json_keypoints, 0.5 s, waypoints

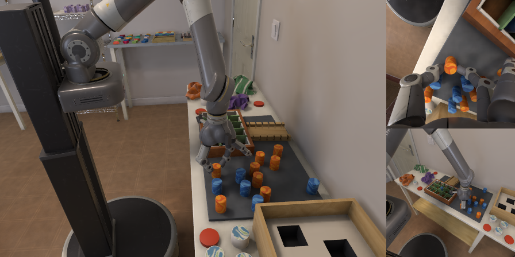R 427 -298 889, 0 0 -100, 96 29 0, 28, tips 0 -27 176, 30 119 162, 0 24 178, -30 119 162. Camera 198 -930 1453, 20 82 -53, 97 -26 -4
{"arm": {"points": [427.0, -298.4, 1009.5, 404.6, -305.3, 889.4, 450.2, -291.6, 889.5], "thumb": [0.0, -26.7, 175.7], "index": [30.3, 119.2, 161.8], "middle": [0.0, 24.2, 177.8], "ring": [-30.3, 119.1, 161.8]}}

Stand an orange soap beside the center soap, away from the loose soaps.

{"arm": {"points": [432.1, -279.1, 1079.5, 416.7, -283.9, 959.4, 448.4, -274.3, 959.5], "thumb": [0.0, -17.9, 172.7], "index": [30.3, 109.0, 169.7], "middle": [0.0, 12.5, 174.1], "ring": [-30.3, 104.4, 171.8]}}
